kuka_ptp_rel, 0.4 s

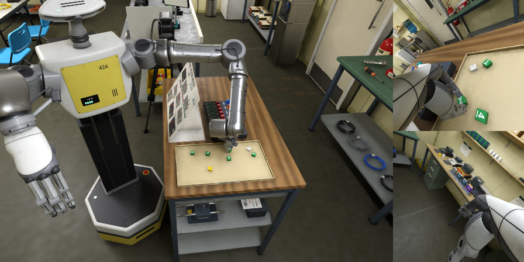R joints 79 66 -37 102 -107 98 -133, 606 -222 423, 0 0 -100, 100 0 0, 104, tips 9 -10 133, 25 112 135, 7 113 135, -11 113 131. L joints 71 73 -97 100 -109 90 -26, 484 456 29, 0 0 -100, 31 -95 0, 5, tips 16 -34 134, 18 -64 136, 7 -47 78, -11 -43 69. Torso joints 787. Base. Camera 1033 -152 899, -59 43 -69, 57 82 3

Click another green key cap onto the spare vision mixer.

L: PTP_REL {A1 1.31, A2 6.07, A3 2.16, A4 2.87, A5 8.63, A6 5.94, A7 8.75}
L: GRIP(0.0)
L: SET_thumb({thumb_x 1.3, thumb_y -5.3, thumb_z -2.9})
L: SET_index({index_x 1.1, index_y 5.4, index_z -3.7})
L: SET_middle({middle_x 0.1, middle_y -0.2, middle_z -4.2})
L: SET_ring({ring_x 0.0, ring_y -0.1, ring_z -3.8})
